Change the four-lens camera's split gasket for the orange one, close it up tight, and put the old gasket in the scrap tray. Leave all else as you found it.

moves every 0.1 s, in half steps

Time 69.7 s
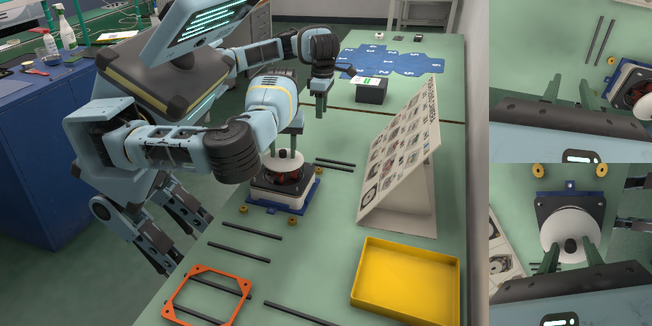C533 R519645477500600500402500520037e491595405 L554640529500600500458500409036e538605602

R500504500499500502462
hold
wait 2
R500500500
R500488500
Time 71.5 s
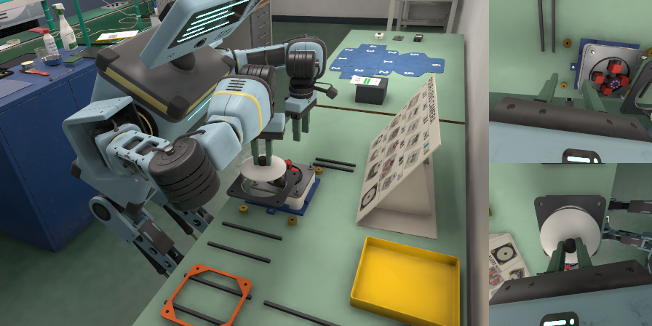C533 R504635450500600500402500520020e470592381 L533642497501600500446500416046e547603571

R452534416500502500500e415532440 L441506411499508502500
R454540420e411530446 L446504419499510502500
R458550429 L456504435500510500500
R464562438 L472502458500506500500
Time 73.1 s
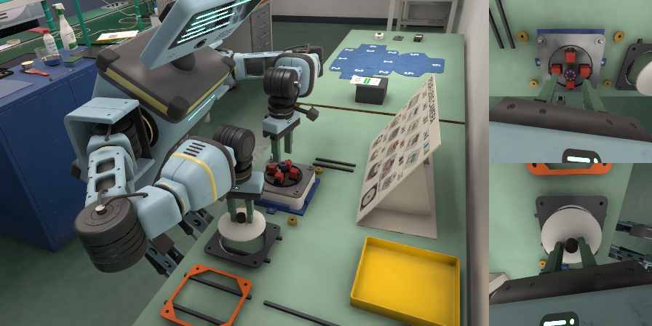C533 R491657426501600500402501521037e442607365 L520645476500600500438500421046e545604548

R497486501 L500536500e501514503
R497460501 L498532499
R497438498500502500500 L500524500
R495432490500512500500e487466498 L500514500e500508500
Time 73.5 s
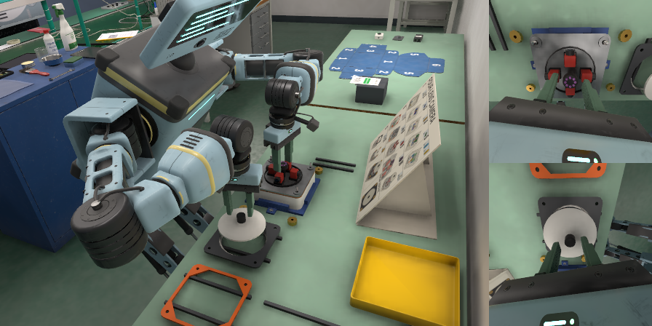C533 R490649425501600500402500521039e442603365 L520652476499600500438500421046e546607548

R492436480500524500500
R490452482500530500500
R493470488502528501500
R499486494502516501500
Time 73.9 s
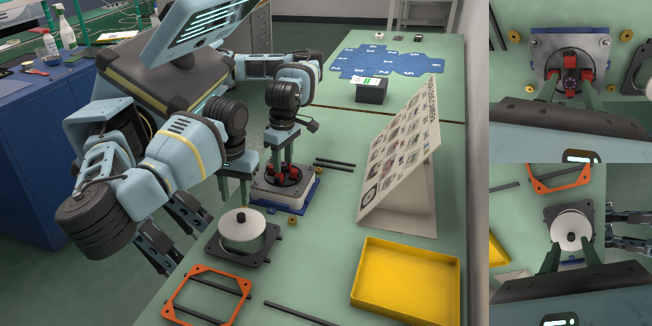C533 R488639422501600500408500540039e438599365 L520653476499600500438500421046e546607548

R501496498
hold
hold
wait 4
R499500502 L500500500500500500460
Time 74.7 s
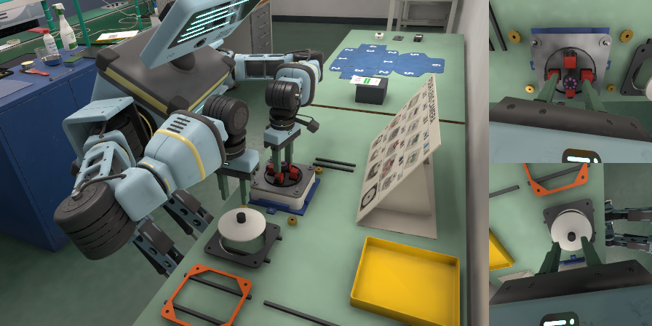C533 R488638422500600501409500542039e437598365 L520653476500600500438500421046e546607548

L500500500500500500460
L500500500500500500461
hold
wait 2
L500492500
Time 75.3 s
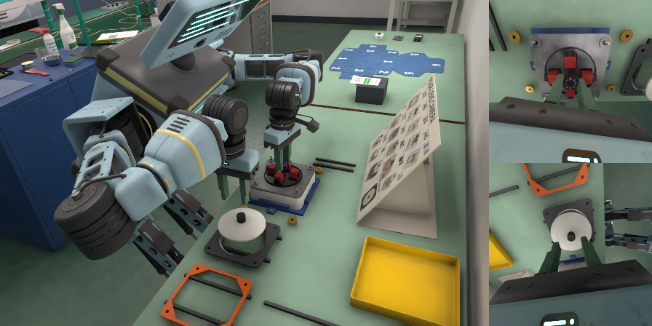C533 R488638422500600501409500542039e437598365 L520653476500600500438500422026e546607548

L500480500
R501502506500500500484 L500464500
R505504515 L499452502
R507508533 L506454516
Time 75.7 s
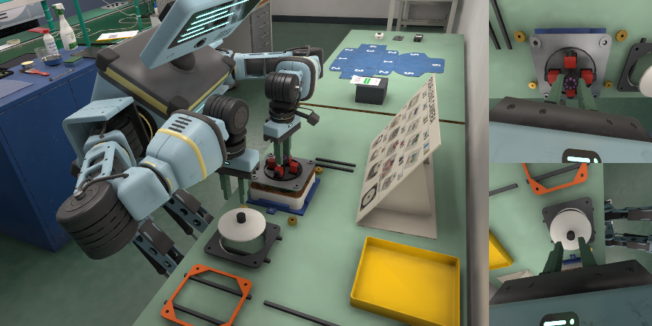C533 R489639423501600501409500542023e439598365 L520646476500600500438500421026e545604548

R512512555499500502500 L514468540
R518516574e578490527 L524484566
R522518586e589486539 L530496589
R522520591 L534502601
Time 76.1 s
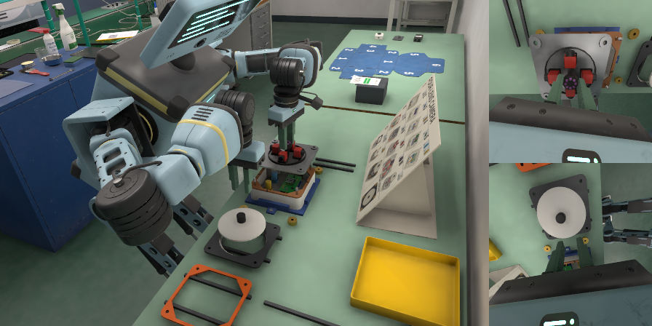C533 R492642438500600500409500542023e455596371 L524642490500600500438500421026e547603562

R521520592 L533504603e494508611
R521520592 L532504600501500498500e486504613
R521520592500500500500 L534504601e477506612
R522520594 L534504601e469508609
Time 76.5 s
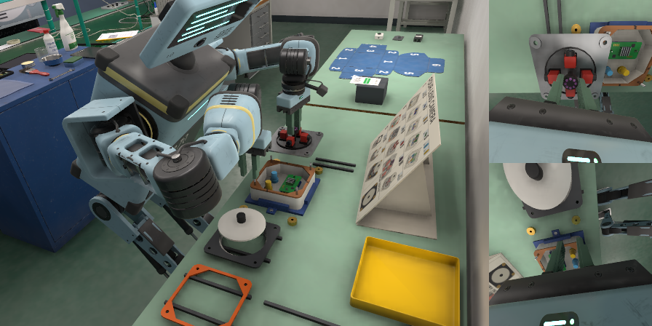C533 R496646456500600500409500542023e475595385 L531643509500600500438500422026e544605587

R522520594 L534504601e461512606
R520518587 L535502597e455508602
R518516579 L532502590e452502588
R514514559500500500500 L524500573
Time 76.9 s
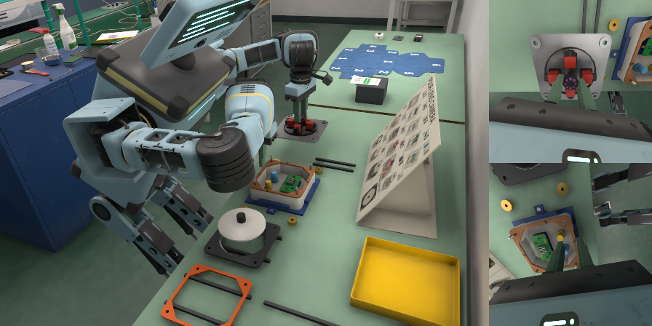C533 R501651478500600500409500542023e489596401 L539644533500600500438500421026e534607609

R509510537 L516500549
R504504519 L508500524
R502502508 L503498509
R501500503
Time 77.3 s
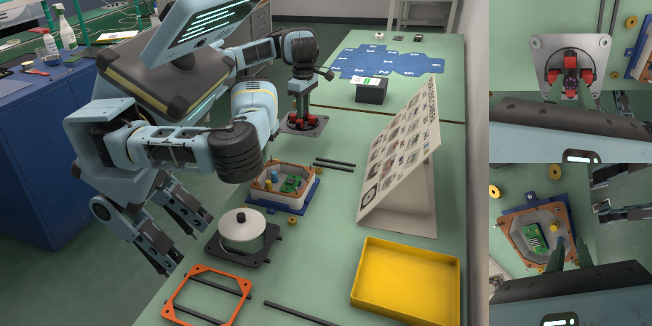C533 R503652484500600500409500542023e492596407 L541645541500600500438500422026e530607615

hold
R500500500
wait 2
R502512501
R501526503
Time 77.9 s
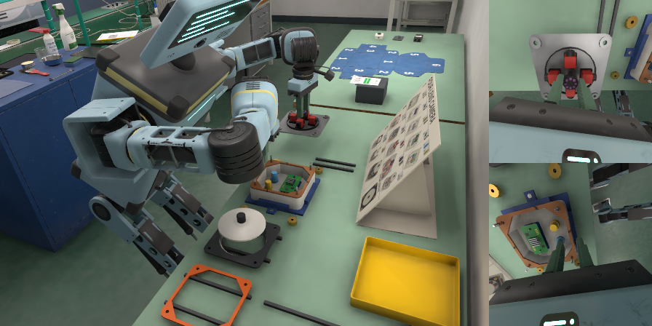C533 R503653484500600500409500542023e493597407 L541645541500600500438500421026e530607615

R501540503498502499500
R502548501
R500540500500500500500
R500528500
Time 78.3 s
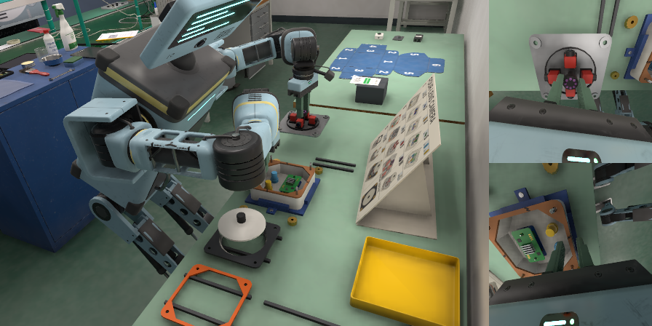C533 R503662484500600500409500542023e494602408 L541645541500600500438500421026e530607615

R500514500
R500506500
hold
hold
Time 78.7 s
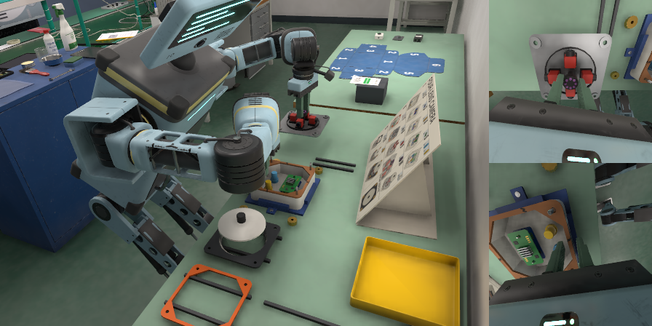C533 R503664484500600500409500542023e494603408 L541645541500600500438500421026e530607615

hold
hold
hold
R499498497
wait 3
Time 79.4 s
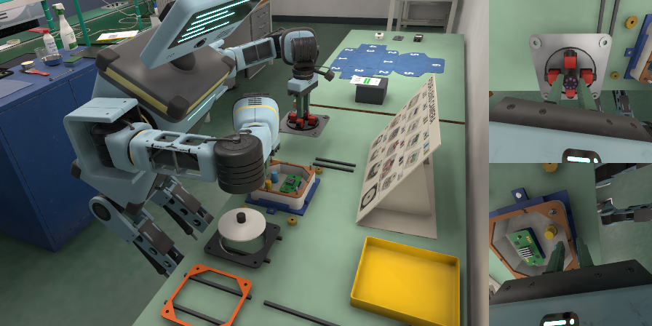C533 R503664484500600500409500542023e494603408 L541645541500600500438500421026e530607615

R499500502500500500476
hold
R500500500
hold
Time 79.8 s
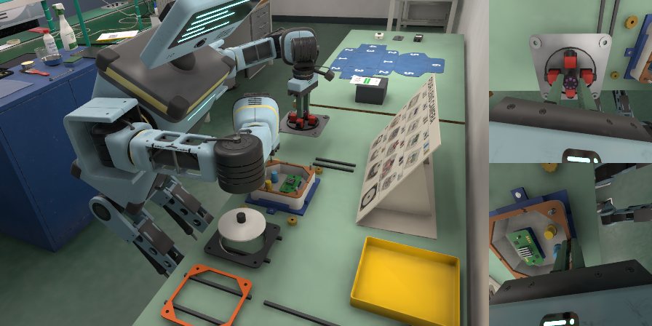C533 R503664484500600500409500542006e494603408 L541645541500600500438500421026e530607615

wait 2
R500498500
R500494500
R500492500
R500492500
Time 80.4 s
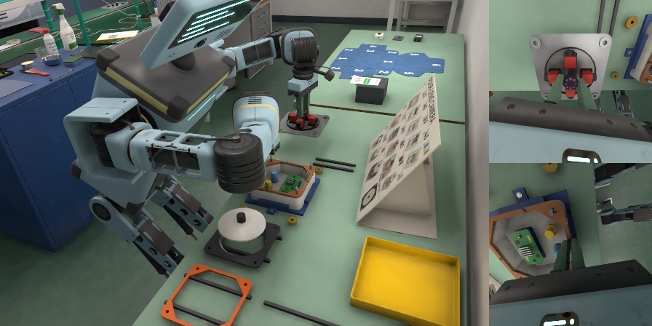C533 R503663484500600500409500542005e494603408 L541645541500600500438500421026e530607615

R500494500
hold
hold
hold
R500486500
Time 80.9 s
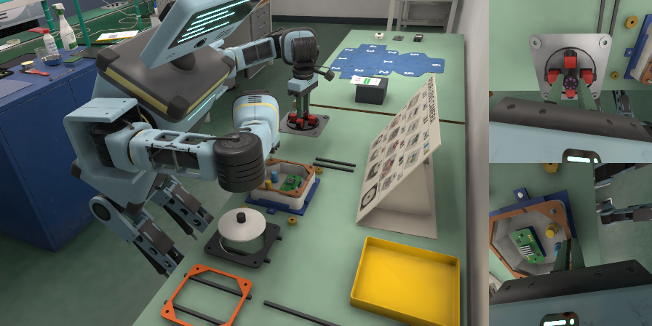C533 R503662484500600500409500542005e493602408 L541645541500600500438500421026e530607615

R500472500
R500456500
R502446494
R510450473e485468478
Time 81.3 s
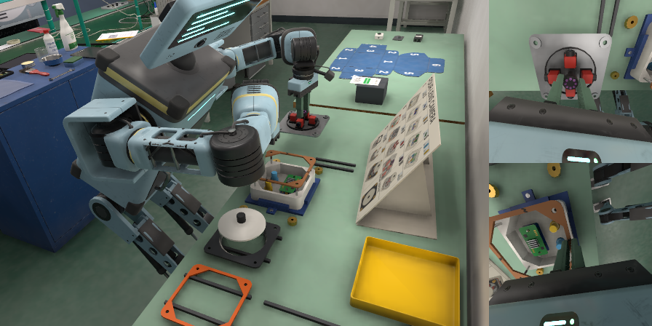C533 R503653484500600500409500542005e493598407 L541645541500600500438500421026e530607615

R523464450e473478461
R534480427
R540494409
R544502404500498500500
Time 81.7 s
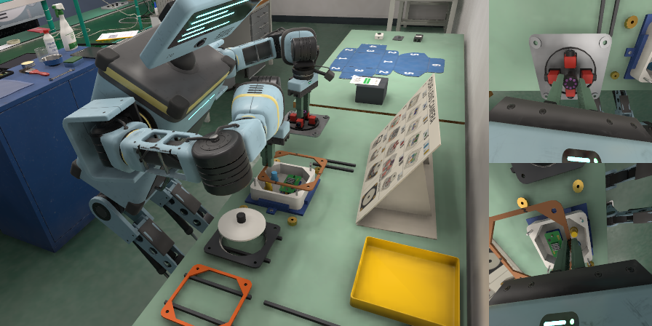C533 R510648469500600500409500542005e485596396 L541645541500600500438500421026e530607615

R544504404
R544506404
R544506404
R546506404e460508462
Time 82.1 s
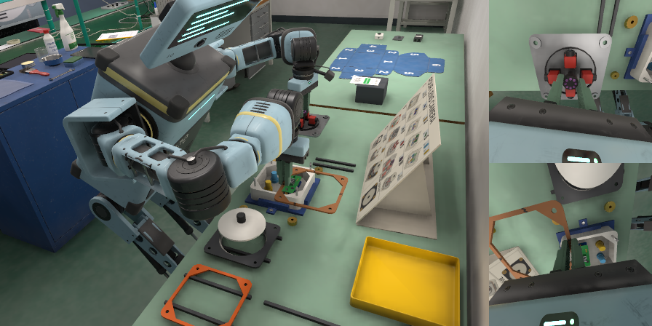C533 R520649448499600500409499542005e476599385 L541645541500600500438500421026e530607615

R546506404499500497500e466506471
R547508406e472504477
R549510408
R553510408
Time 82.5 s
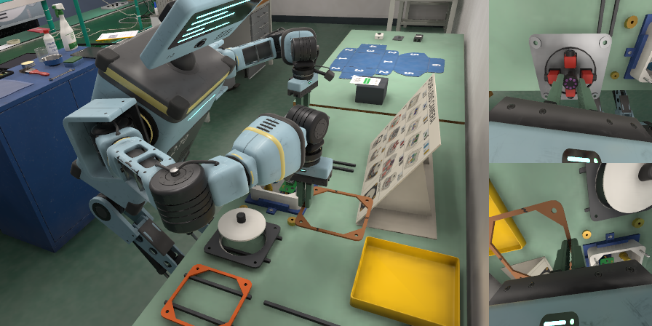C533 R530651427500600500409500541005e470601379 L541645541500600500438500421026e530607615

R555512409
R555514412
R560516415499498497500
R567522424
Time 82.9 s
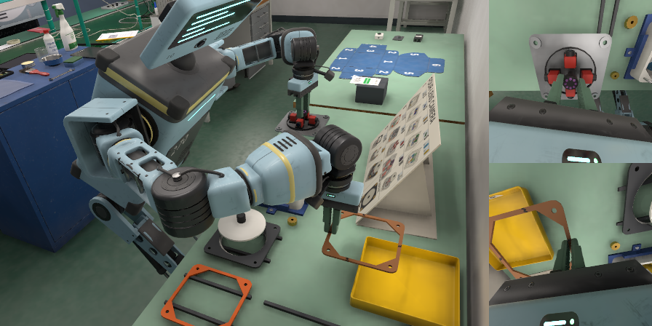C533 R543655407500600500409500541005e470603380 L541645541500600500438500421026e530607615

R573528433
R576532447 L500500500
R573534462
R553526477
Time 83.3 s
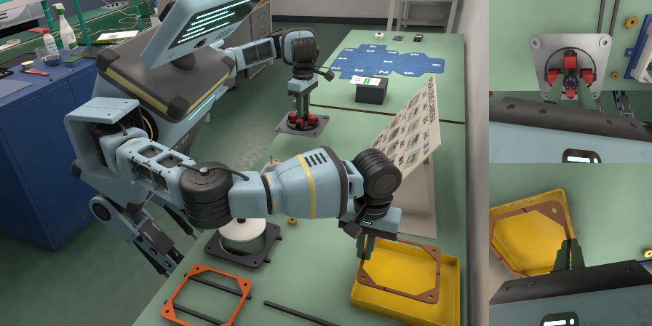C533 R558662395499600500409499541005e481607390 L541645541500600500438500421026e530607615

R533514490
R517506497
R507504500
hold
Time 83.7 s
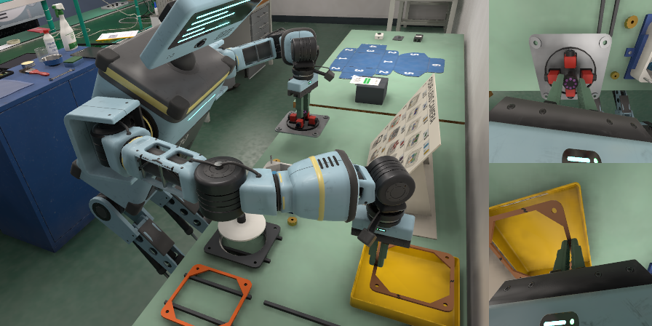C533 R562664393500600500409500541005e485608394 L541645541500600500438500421026e530607615

R500500500
hold
R500498500
R500500500
R498506496
R493516493
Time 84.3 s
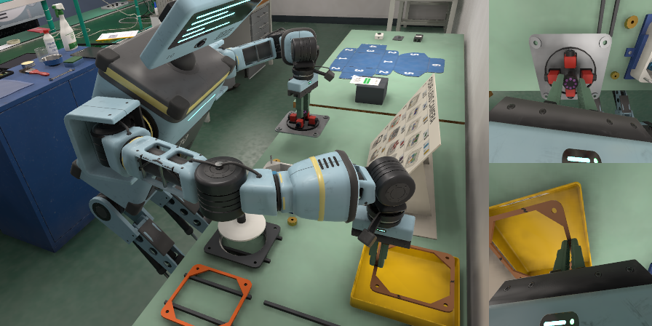C533 R562664393500600500409500541005e485608394 L541645541500600500438500421026e530607615

R494530494
R498540496
R499538497
R500530500
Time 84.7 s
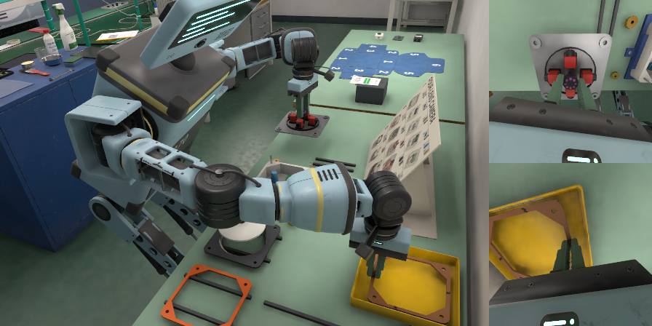C533 R561672392500600500409500541005e484612393 L541645541500600500438500421026e530607615

R500522500
R500516500
R500508500
R500502500
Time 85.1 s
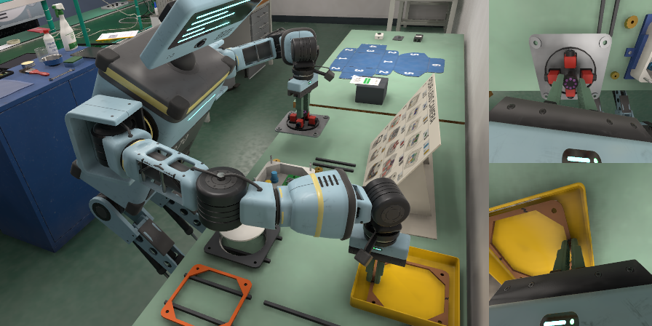C533 R562675392500600499409500541005e485614394 L541645541500600500438500421026e530607615

hold
hold
R500502500500502500510
hold
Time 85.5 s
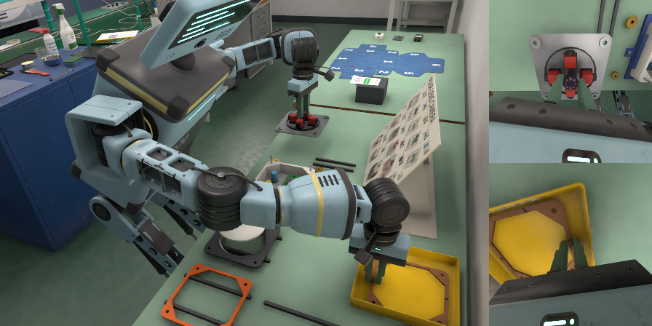C533 R562675392500600499409500541015e485614394 L541645541500600500438500421026e530607615

hold
hold
R500494500
R500484500
R500468500
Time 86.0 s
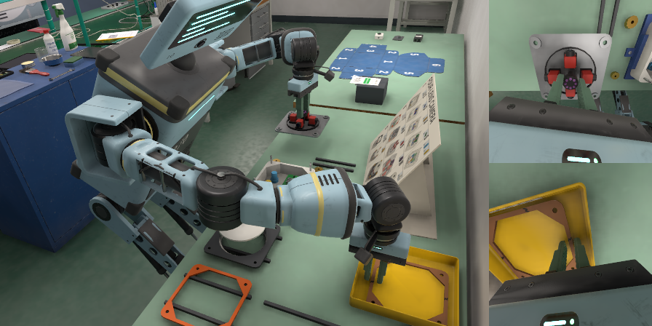C533 R562674392500600499409500541015e485613394 L541645541500600500438500421026e530607615

R497454501
R486454500501500498508
R462466499
R435482498502500501500e440484439
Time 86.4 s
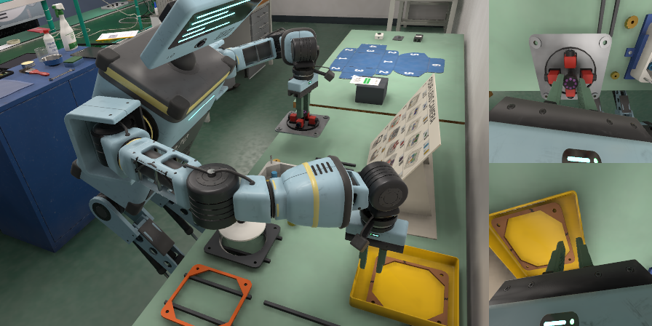C533 R558665392501600499409501541023e480609388 L541645541500600500438500421026e530607615

R415492499
R403498499
R397498500
R396498499
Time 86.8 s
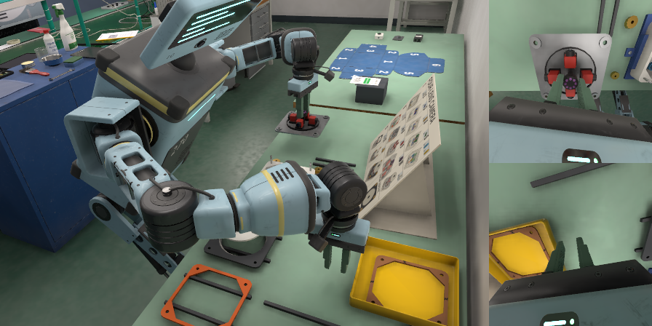C533 R538664392501600499409501541023e462607374 L541645541500600500438500421026e530607615

R398498498
R398498498
R397498500
R396500499e408494476
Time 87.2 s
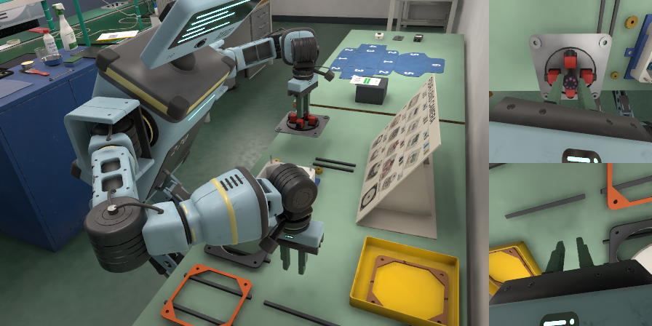C533 R516663391501600499409501541023e442608365 L541645541500600500438500421026e530607615

R397500497
R398498498
R397498500
R397498500
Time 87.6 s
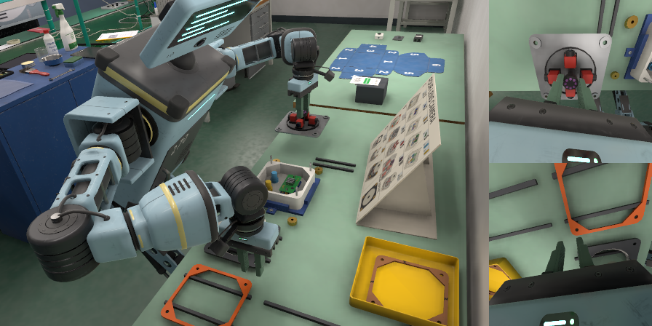C533 R493662391501600500409501541023e421607362 L541645541500600500438500421026e530607615

R398500498
R398500498
R398498498
R403498499
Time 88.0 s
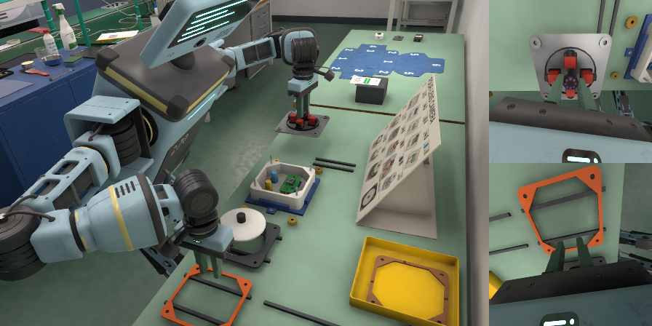C533 R471662390501600500409501541023e397608365 L541645541500600500438500421026e530607615

R412498500e404506533
R432498498e425510530
R455498499
R477500499
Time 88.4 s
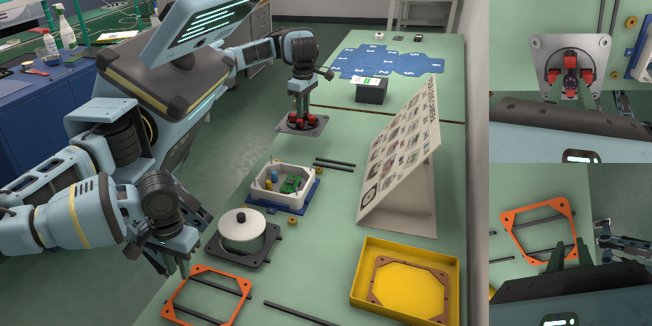C533 R456661390501600500409501541023e380609372 L541645541500600500438500421026e530607615

R491502499
R496500499
hold
hold
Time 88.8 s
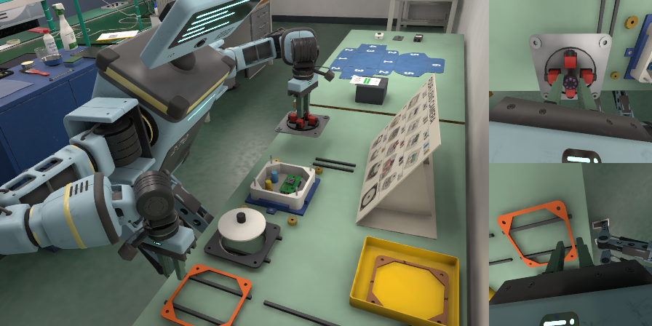C533 R454662390500600500409500541023e378609373 L541645541500600500438500421026e530607615

hold
R502512501
R502526501
R500540500
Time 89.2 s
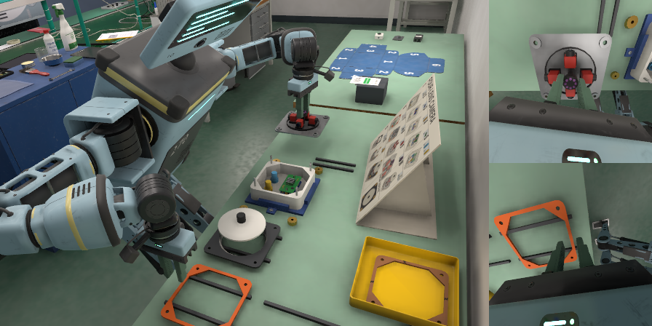C533 R454664390500600500409500541023e379609373 L541645541500600500438500421026e530607615

R500548500
R500542500
R500528500
R500514500
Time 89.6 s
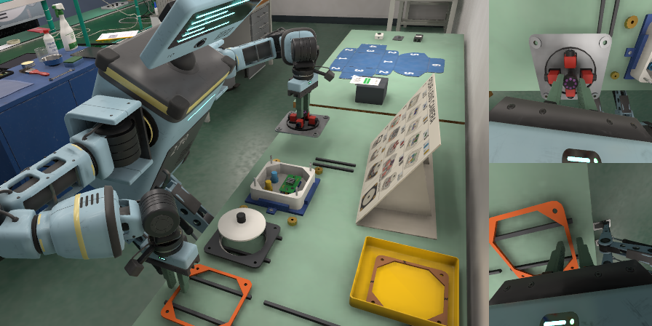C533 R454673390500600500409500541023e380609373 L541645541500600500438500421026e530607615

R500506500
hold
hold
hold
R500500500500500500476
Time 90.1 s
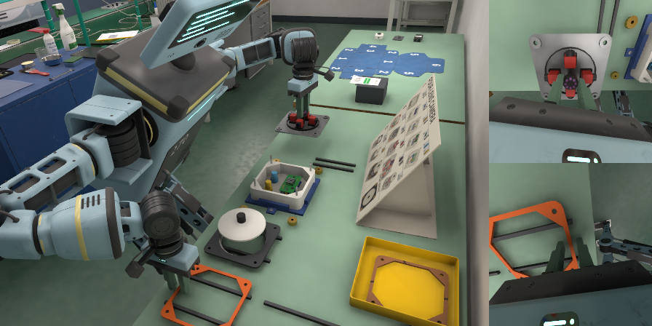C533 R454674390500600500409500541023e380609373 L541645541500600500438500421026e530607615

hold
hold
hold
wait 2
R498498499
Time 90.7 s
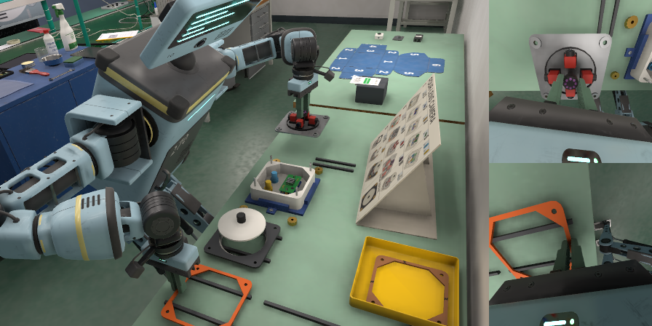C533 R454674390500600500409500541005e380609372 L541645541500600500438500421026e530607615

R498494499
R500492500
R500492500
R500494500
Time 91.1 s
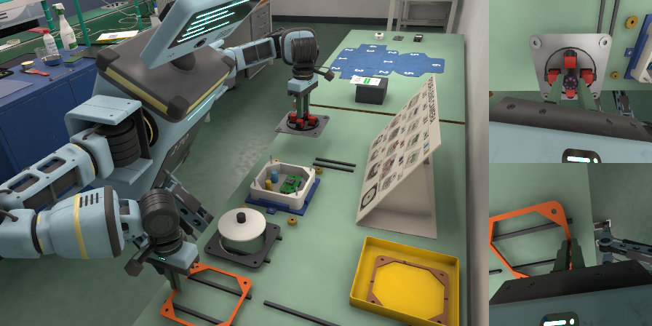C533 R454672390500600500409500541005e379608373 L541645541500600500438500421026e530607615

hold
hold
hold
R500490500
R502478501
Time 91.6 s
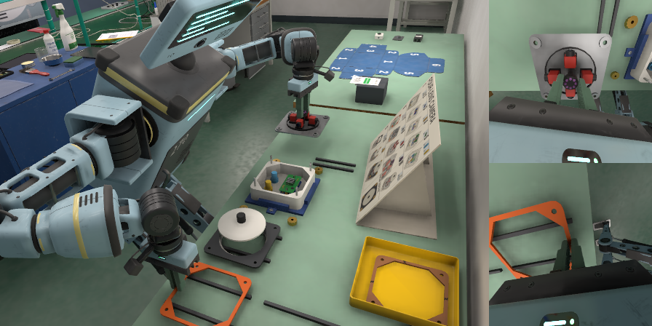C533 R454671390500600500409500541005e379608373 L541645541500600500438500421026e530607615

R507462504
R514450507
R528442511
R540440519
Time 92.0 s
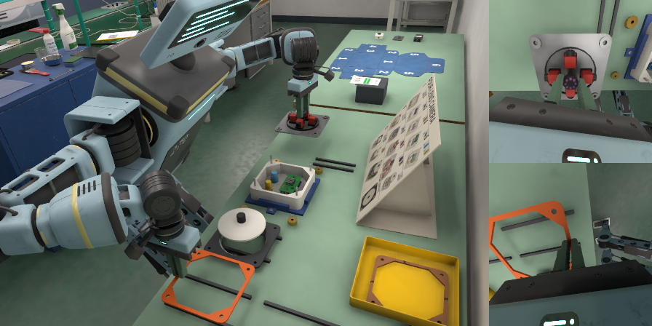C533 R458661392500600500409500541005e383608371 L541645541500600500438500421026e530607615

R552448530
R561458535
R565468543
R565478547
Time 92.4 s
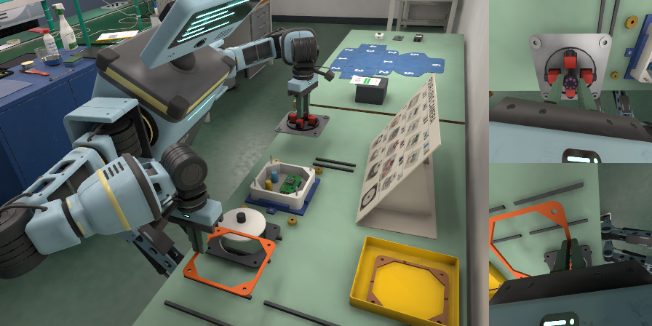C533 R470651399500600500409500541005e402607364 L541645541500600500438500421026e530607615

R563484553e604482487 Le501500498
R562488559500500500500e604478494
R559492563e604482501
R556496568e603486507
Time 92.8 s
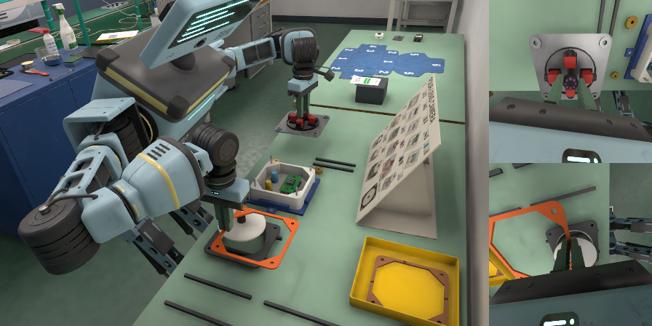C533 R484649412500600499409500541005e425603363 L541645541500600500438500421026e530607615

R551500572e602488516
R548500577e602488524
R544502582e598488529
R541502584500500500500
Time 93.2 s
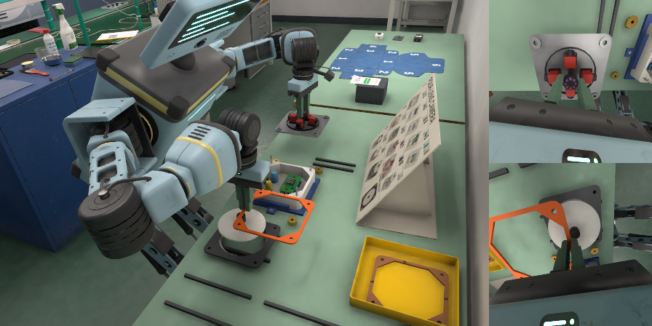C533 R495649429500600500409500541005e448600368 L541645541500600500438500421026e530607615

R536502588
R531502592
R526502596
R520504597e584488565
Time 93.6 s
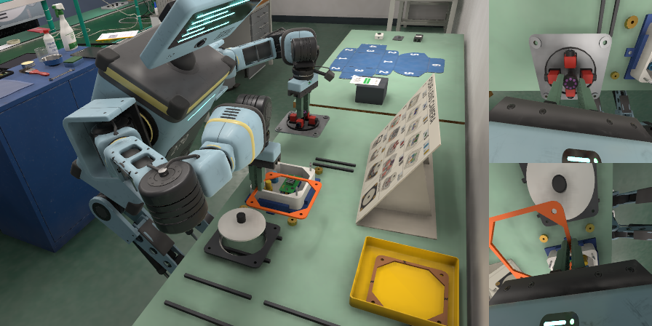C533 R502649449500600500409500541005e469599379 L541645541500600500438500421026e530607615

R514504603e580486571
R508502605e577488579
R500502605
R494504604
